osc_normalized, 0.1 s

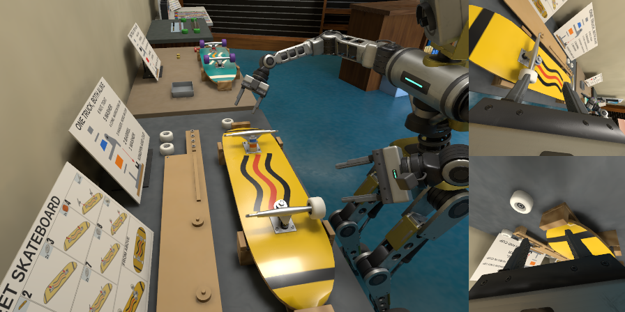R 525 -409 114, 52 36 -78, -81 49 -32, 70. L 431 264 223, 71 -50 -50, 0 -70 71, 64. Base. Camera 756 740 645, -13 -82 -56, -99 16 -1

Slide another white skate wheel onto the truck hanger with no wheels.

[0.058, -0.086, -0.056, 0.134, 0.038, -0.171, -0.27, 0.000, 0.000, 0.000, 0.000, 0.000, 0.000, -0.17, 0.000, 0.000, 0.000]
